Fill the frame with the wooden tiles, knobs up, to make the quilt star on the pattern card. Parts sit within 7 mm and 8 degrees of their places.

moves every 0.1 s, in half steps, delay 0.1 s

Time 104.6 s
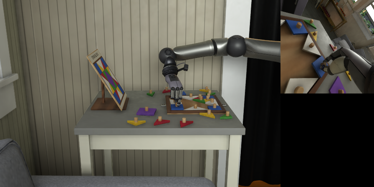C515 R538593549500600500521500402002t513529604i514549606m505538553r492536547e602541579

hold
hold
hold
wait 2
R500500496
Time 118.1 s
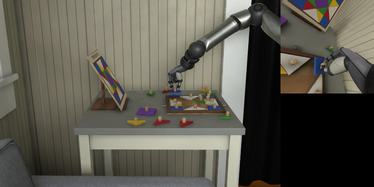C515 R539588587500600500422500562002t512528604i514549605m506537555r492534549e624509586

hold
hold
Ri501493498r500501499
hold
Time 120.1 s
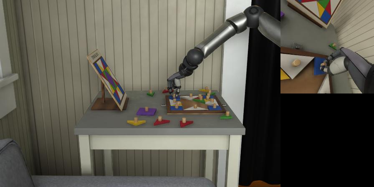C515 R538594588500600500426500567005t512526605i513549605m506538553r492536547e620511584

R501482498t500497500i500504500
R500470500500502500500t500493500i499508500m500500502r500499502e511492504
R499464515500512500500t500495500m500499505r500499504e509494503
R495464537500522500500m500499504r500499504e505498504
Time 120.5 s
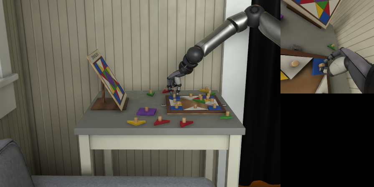C515 R538591589500600500427500568014t512521605i513556605m506538555r492535549e621510584

R490470569500532500500i500503500m500499506r500499505e498508506
R485476597502536501500r500499504e491520507
R483484620502538501500m500500504r500499504e484532509
R484492630502540501500e478542509
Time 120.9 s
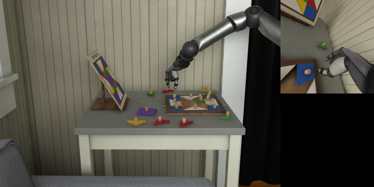C515 R536587600500600500439500579015t512520605i513559605m506537560r492534553e621511585

R483498626500540500500e468550505
R484504611500540500500e462554499
R488514585502536501500m500500501e462552494
R494520557502532501500
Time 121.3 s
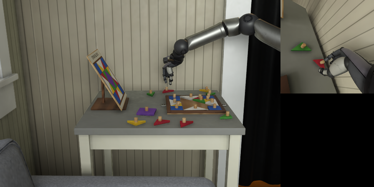C515 R534587620500600499459501591016t512520605i513559605m506537562r492534555e616519586

R497522531
R500518513502512501500
R500512504
hold
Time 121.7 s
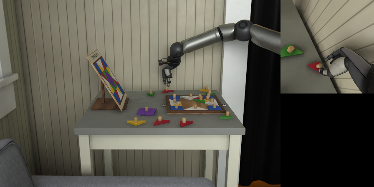C515 R533591626500600500470500595016t512520605i513559605m506537562r492534555e612525585

R501500498500500500500
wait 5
R501496498
hold
hold
R501512496t501506500i500495500
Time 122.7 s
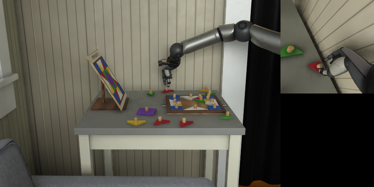C515 R533591626500600500470500595016t512520605i513559605m506537562r492534555e611526585

R500524496
R500528496t500505500i500495500
R500518496t500504500i500495500
R501508498t499504500i500495500
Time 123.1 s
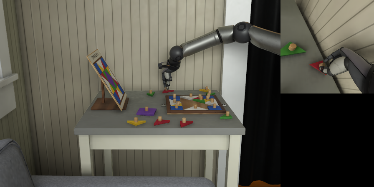C515 R533595626500600500470500595008t513525605i513554605m506537562r492534555e610527585

Rt500505500i500495500
Rt500505500i501495500
Rt500502499i500498499
Rt501506498i501494498m500500499r500500499
R503496499t501508497i501492497m500500497r500500497
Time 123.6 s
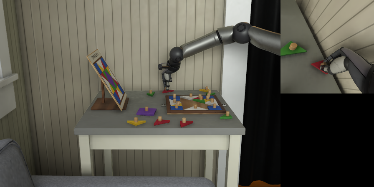C515 R533596626500600500470500595003t513528605i513550606m506537562r492534555e610528585

R501482498
R501466496500498500500m500500497
R503454491500488500500i501492498m500500497r500500498
R511450483500476500500t500508498r500500498
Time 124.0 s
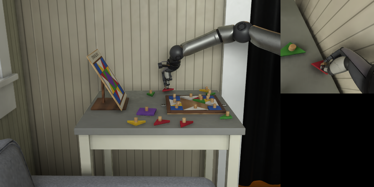C515 R533593626500600500469500595002t513529604i513550605m506537559r492534552e610527585

R520454469500464500500i501491497m500500497r500500498
R527462455500456500500r500500498
R536472439500452500500m500500497r500500498e572452531
R541482430500450500500e574460532
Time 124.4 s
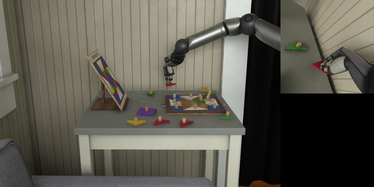C515 R536586621500600500451500587002t512528605i513549605m506537556r492534550e617519587

R545490425499448502500e574470532
R546494423500448500500t501509497m500501498r500501499e571476528
R546496423500448500500
R544496422500448500500
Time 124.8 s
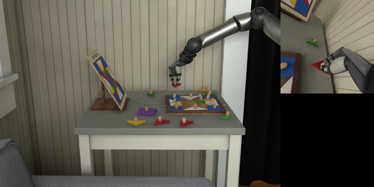C515 R543585609500600500428499569002t512529604i513549605m506538554r492534548e629513592

R544498422498448499500
R544498422498448499500r500501499
R546500423498448499500
R546498423500448500500
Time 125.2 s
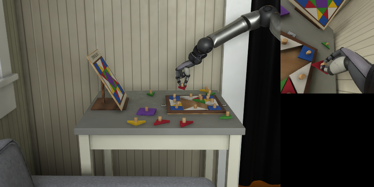C515 R550585597500600500411500545002t512529604i513549605m506538553r492535548e639511596

R545498425500450500500
R543498424500450500500e544516520
R543498424500450500500
R544498422500448500500
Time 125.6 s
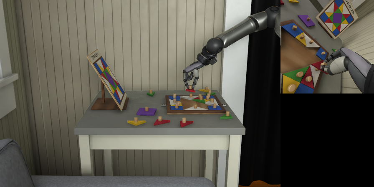C515 R557585584500600500402500518002t512529604i513549605m506538553r492536547e647512599

R546500423500448500500
R545498425498448499500
R543500424498448499500
R542498426498448499500
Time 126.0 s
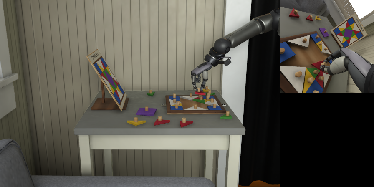C515 R565584571500600500401500485002t512529604i513549605m506538553r492536547e653516602

R538502431500448500500
R535504440500450500500
R525514456500456500500
R517522470500462500500
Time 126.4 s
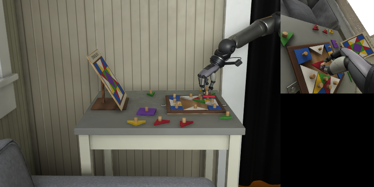C515 R570585561500600500408500460002t512529604i513549605m506538553r492536547e655518603

R508528484500474500500
R503530492
R501522496
hold
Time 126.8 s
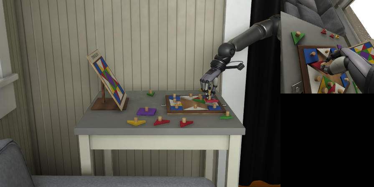C515 R572589559500600500415500448002t512529604i513549605m506538553r492536547e653521604

hold
R501502498
Rt502509497
hold
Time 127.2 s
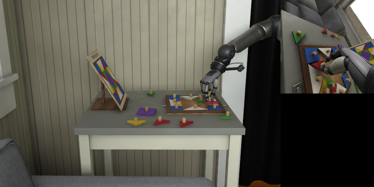C515 R572591559500600500415500448002t512529604i513549605m506538553r492536547e653522604

R499500497500502500500
R495504496500506500500e496500500
R495508496
R495514496500506500500
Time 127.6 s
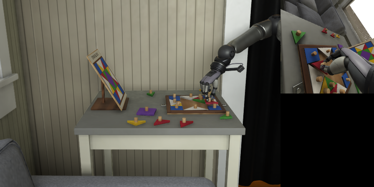C515 R571591559500600500414500449002t513529604i513549605m506538553r492536547e652521604

R502516494
R511516493
R514512492
hold
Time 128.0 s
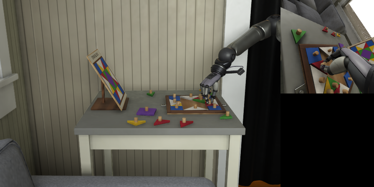C515 R572594558500600500413500451002t513529604i513549605m506538553r492536547e652521604

hold
hold
hold
R501500498
hold
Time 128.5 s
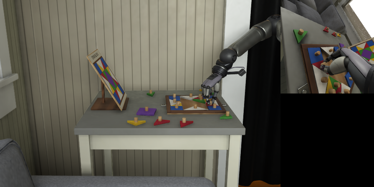C515 R573594558500600500413500451002t513529604i513549605m506538553r492536547e652521604

R500504500
hold
hold
hold
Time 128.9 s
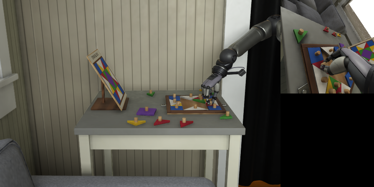C515 R573595558500600500413499451002t513529604i513549605m506538553r492536547e652521604

Rt501504499i501496499
R501500498t500499500i500499500
Rt500498500i500501500
R501496498t500497500i500503500
R501482498t500497500i499504500
R497470497t500493500i499508500m500500502r500499502
R483464489500506500500t500495500m500499505r500499504
R465464480500512500500t500496500m500499504r500499504
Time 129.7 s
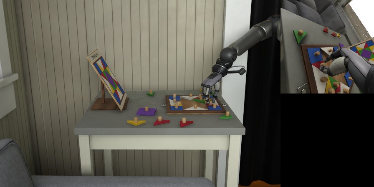C515 R573593558500600500413500451009t513524604i513554606m506538553r492535548e652521604

R437470464500518500500m499499506r500499505
R410476450500520500500m499501503r500499504
R391484436500522500500m500501503r500499504e379444423
R379492430500522500500m500500502r500500502e374460413
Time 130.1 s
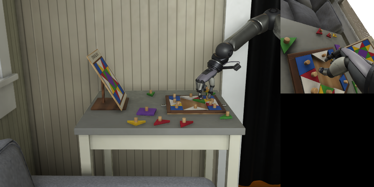C515 R562587552500600500409500460015t513520604i512559605m505537560r492534554e638511595

R376498426500522500500m500500502e377478407
R374500426499522502500e382494405
R372498425499522502500m500500501e391508404
R372498425499524502500e397520404
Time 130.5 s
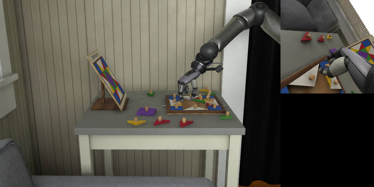C515 R544587542501600500405501470015t512520604i512559605m505537561r492534555e623508584

R372498425501524503500e404534403
R374498426501524503500
R374498426501522503500
R375498428499522502500
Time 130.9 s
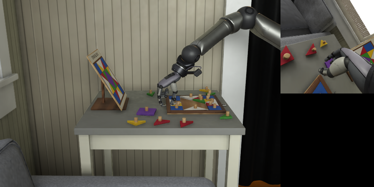C515 R523587531501600500402501483015t512520604i512559605m505537562r492534555e606513568

R384502434499522502500
R397506443499522502500
R422514456501522503500
R447520470501518503500
